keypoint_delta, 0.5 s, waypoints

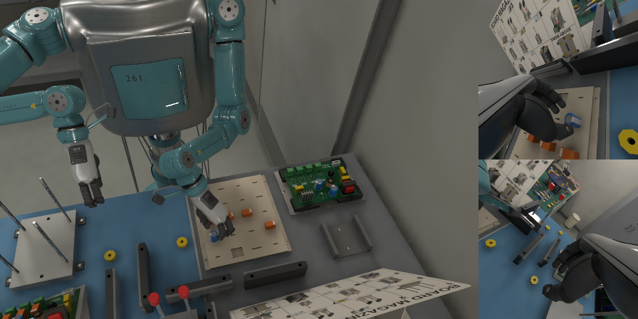R -328 695 492, 0 100 0, 24 0 -97, 34, tips 15 23 124, 21 71 125, 4 71 125. L -58 843 475, 1 100 1, -84 0 54, 31, tips 15 -24 125, 24 -70 126, 6 -70 125. Base. Camera 892, 1 76 65, 100 -1 0

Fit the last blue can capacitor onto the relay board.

R501500500t501500500m500500500 L497520499495500499504500497t500501500i500499500m500499500
